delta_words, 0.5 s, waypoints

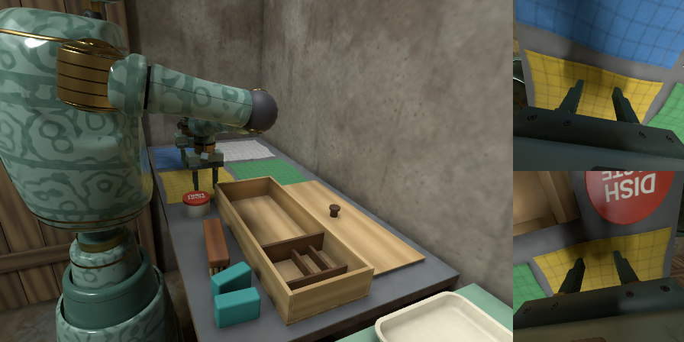R -153 429 866, -1 100 0, -92 -1 -39, 50. L -234 424 1056, 1 100 0, 92 -1 40, 50. Base. Camera 1263, 1 39 92, 100 -3 0

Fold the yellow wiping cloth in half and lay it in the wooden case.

R right 2 down 17 tipaway 0 L right 2 down 17 away 1 tipaway 0
